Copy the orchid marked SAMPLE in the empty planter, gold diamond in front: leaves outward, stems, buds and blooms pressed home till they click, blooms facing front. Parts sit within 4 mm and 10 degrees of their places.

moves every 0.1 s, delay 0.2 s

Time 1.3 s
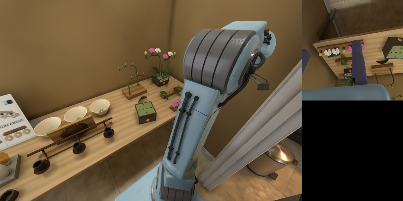C542 R590581357501600500418500442072e530521302

hold
R493507511
R483518528
R476525539501500501500
R474526540
R474525539501501501500
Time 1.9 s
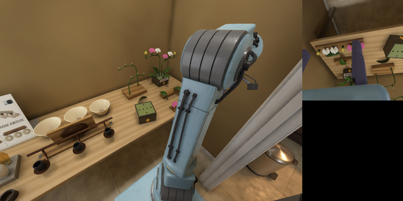C542 R585587365500600500418500442072e530522305

R475525540501501501482
R475525541
R475525540501500500500
R474526540502500501500
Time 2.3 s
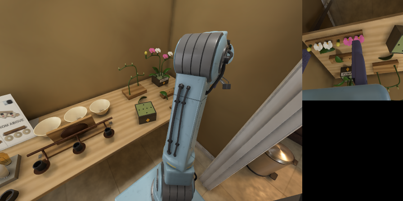C542 R574598383499600501418500443068e528525317

R475525540
R475526541501501501500
R475526541
R475526540
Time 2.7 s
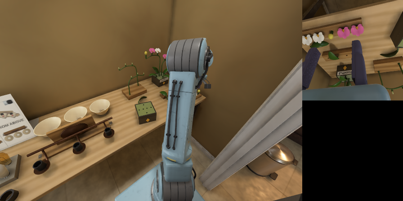C542 R563609401498600503418500443054e525531330

R474525540502501501500e489523532
R475525540
R475525541
R475526541501500501500
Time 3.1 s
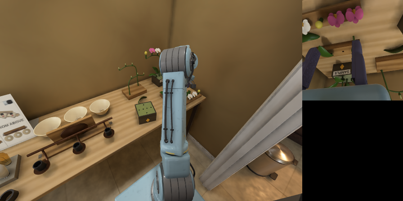C542 R551621418496600504417499444054e521541344

R475526540502500501500
R476526540
R475526541501501501500
R475525541501501501500
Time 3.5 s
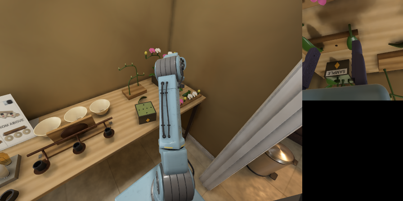C542 R540632436495600506417499444054e518554358

R475525541
R478527536502500501500
R483531528
R491524518
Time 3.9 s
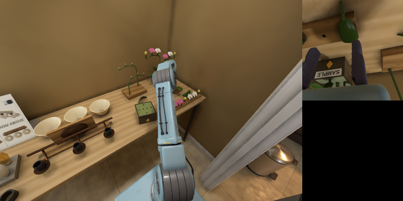C542 R528644453494600506417499444054e516573371

R497511508
hold
hold
R499500499
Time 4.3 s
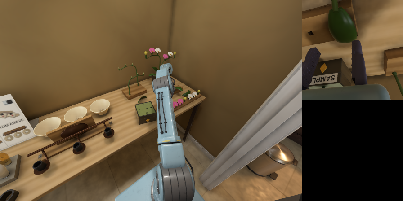C542 R524652460494600507417499444054e516586377

R496500496501498499500
R494500492501495498500
R495499494
R498500498
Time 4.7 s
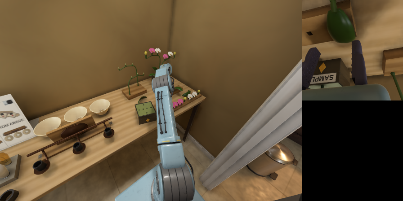C542 R523652459494600508418500442054e515584376

hold
hold
R500511501499501500500
R499522502498503501500
R499526503
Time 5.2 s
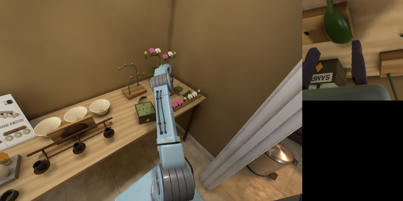C542 R523652458495600508420501441054e513582375

R499522502
R500515502500501500500
R502507502
hold
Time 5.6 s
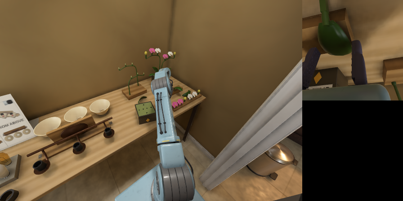C542 R522662458494600506418499443054e514588377

hold
R500500500500500500483
hold
hold
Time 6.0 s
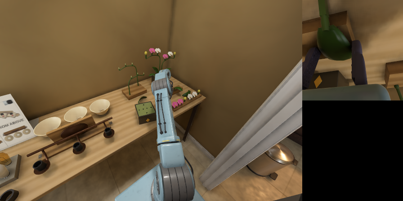C542 R523663459494600506417499444054e514590378

hold
hold
hold
R500486501500500500490e497496498
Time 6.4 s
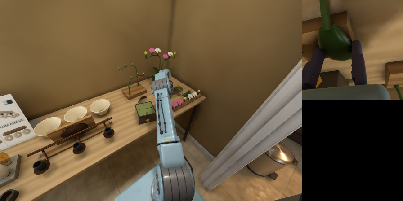C542 R523663459494600506417499444044e514590378

R499471500500499500500
R495460495502494502500
R492456491504490504500
R488453486505485505500
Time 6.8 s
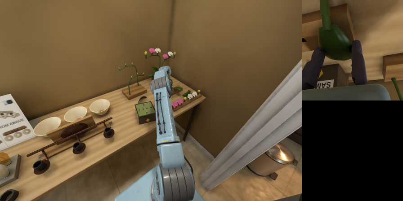C542 R522655459494600507418499442044e514588377

R484455481506481506500
R480464475506479507500
R476474469505479508500
R470486462504479508500
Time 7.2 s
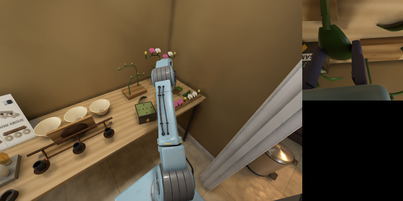C542 R517635452483598513435499424044e514568368

R468494458504480509500e501466471
R466499456504480509500
R466500455503479509500
R467499454502479509500
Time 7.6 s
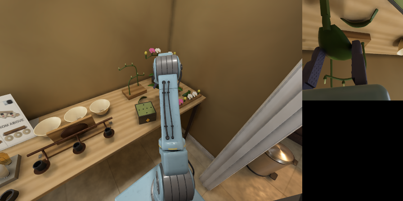C542 R504630435467594512462498407044e515551355

R467499454502480510500
R466499453501480510500
R467499454500479510500
R468499454499479510500
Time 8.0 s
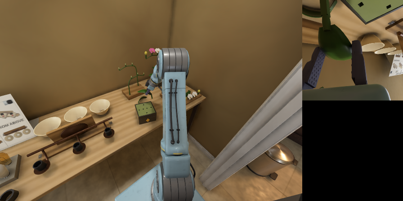C542 R489630415452588502493499400044e518542345

R469500455498480509500
R475507463498484507500
R481513474499489506500
R490510487499494504500
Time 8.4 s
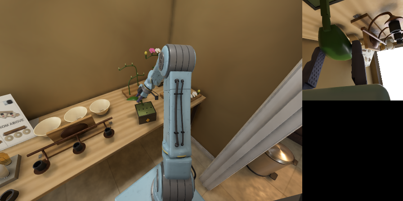C542 R475630395442580485524500403044e520538340

hold
hold
hold
R503504501500499499500e496502502
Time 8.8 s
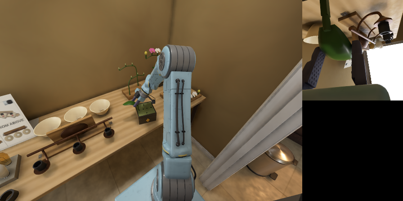C542 R471633389440578480532500405044e520539341

R506508501499497498500
R504508504
R501506505
R499505503
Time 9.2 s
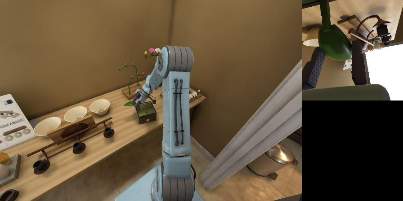C542 R473635390442578478534499406044e519539342

R499504501
R500504500
R500504499
hold
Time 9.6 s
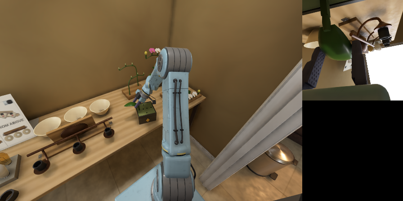C542 R472637391442578477534498406044e519541345

hold
R500500500
hold
R500502500
R500511500
R500519500
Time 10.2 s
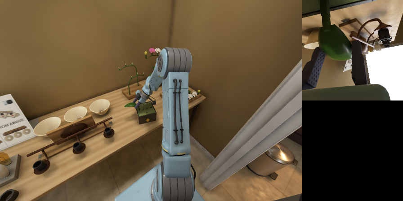C542 R473638391442578478534499406044e519541345

R500514500
R501507500
hold
hold
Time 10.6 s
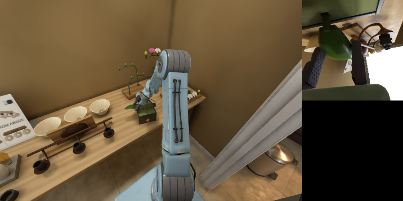C542 R472643391442578478534499406044e520544348

R501501500500500499510
hold
hold
hold
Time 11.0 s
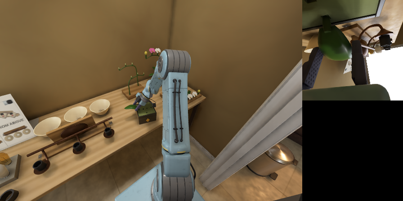C542 R473644391442578478534499406053e520544348

hold
R501499500
R503496499
R511485500499501500500
R518473500499505499500
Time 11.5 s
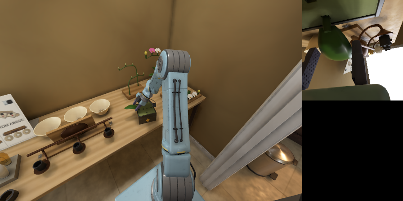C542 R473643391442579478534499406054e520544348

R520466489498514496500
R517464476496523494500
R515464470496527493500
R516465470495528492500
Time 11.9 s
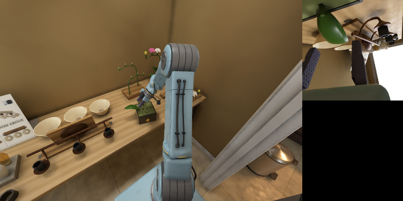C542 R480631387442580485520495402054e522537339

R516466473495528492500
R514470480494528492466
R512477497493528493500
R508485517493528495500
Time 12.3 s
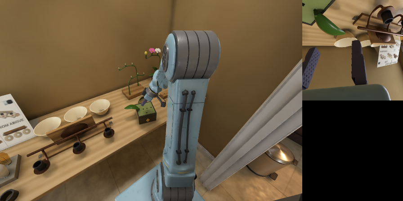C542 R487616375449586503476489404054e520523312

R506493537492528495500
R504499547491528496500
R502504552491528497500
R500508551492528499500
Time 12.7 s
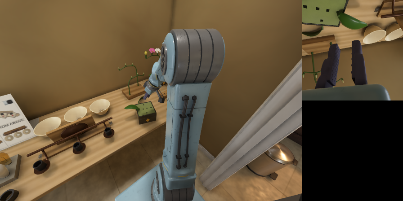C542 R491610385460591512437482425020e518522306

R497515547492529500500
R495523544492529502500
R493530542492529504500
R492534540492529505500
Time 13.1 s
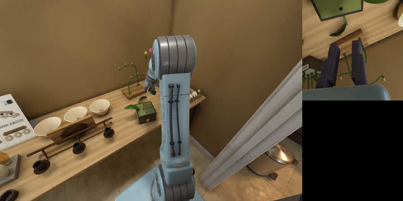C542 R490615406467593516411475461020e513528323

R492535539492528505500
R491535539493528505500
R492536539493529504500
R491535539492529505500
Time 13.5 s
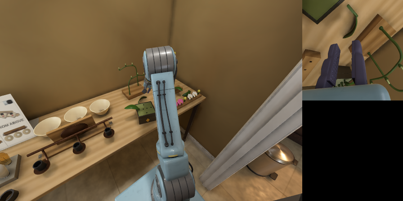C542 R487630424468593518406466505020e507540341

R491536540492529505500
R492536539493528505500
R491536533494523504500
R491534526496517503500
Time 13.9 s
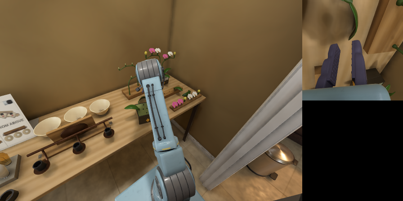C542 R483645441470593520420464548020e498556357

R494522514498509502500
R498508505
hold
hold
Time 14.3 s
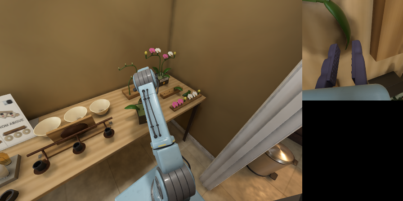C542 R480657450471593521433465566020e494572366

R496513502
R493525505501501500500
R491530507
R492525506
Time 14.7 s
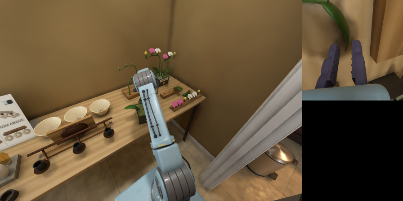C542 R478660451471593521434464566020e493573367

R497517502
R501508499
R502502498
hold
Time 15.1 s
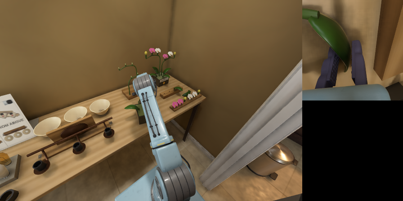C542 R476670452471593522434464566020e492581370

hold
R500500500500500500480
hold
hold
hold
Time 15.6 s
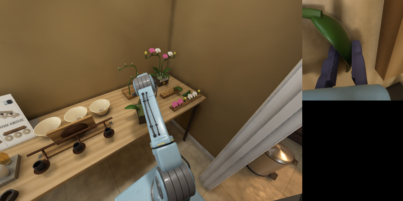C542 R476670452471593522434464566020e492581370

hold
hold
hold
hold
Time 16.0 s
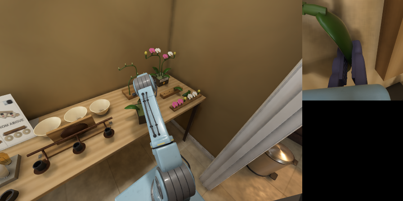C542 R476670452471593522434464566007e492581370

R500487500
R500473500e497487493
R500463500501498501500e499482491
R499460500503495503500
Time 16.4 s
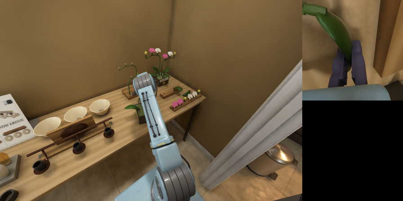C542 R476666452471593522434464566007e492580370

R499458499508489508500
R498459497512483512500
R498458497515480514500
R496458497515479515500
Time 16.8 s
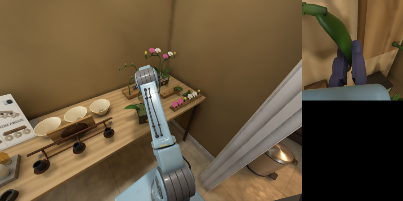C542 R476649452460588526430453554007e496570365

R496458497515478516500
R497459496515479516500
R498460493515479516500
R499464488515478517500
